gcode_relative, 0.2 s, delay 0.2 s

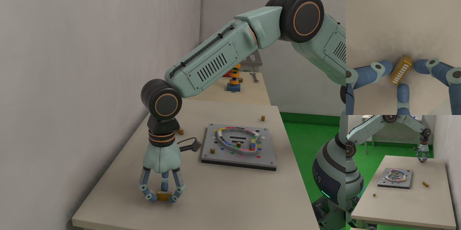R 567 166 24, -1 0 -100, 15 99 -1, 34, tips 0 -25 146, 22 12 147, -21 12 146. Base. Camera 574 731 484, -5 -91 -40, -100 5 0

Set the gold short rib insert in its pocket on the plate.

G91 G1 X0.0 Y0.0 Z0.0 A0.0 B0.0 C0.0 S19.0
M100 (thumb) 0.0 2.7 1.0
M100 (index) -2.2 -0.7 1.6
M100 (middle) 2.0 -0.7 1.6
